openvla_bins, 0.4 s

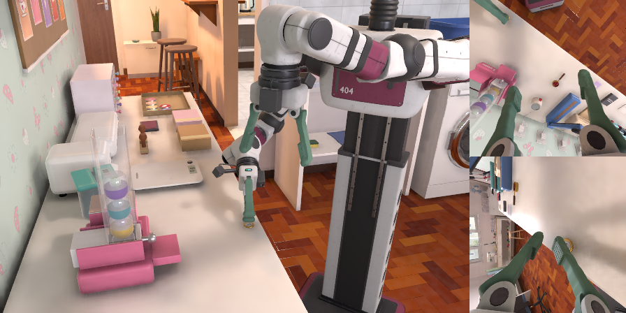R 36 147 1014, 1 84 -55, -2 55 84, 18. L 71 -9 702, -2 91 41, 89 20 -42, 100. Camera 597, 0 -91 -42

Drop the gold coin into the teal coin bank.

131 129 126 118 162 101 46 128 128 128 128 128 128 255
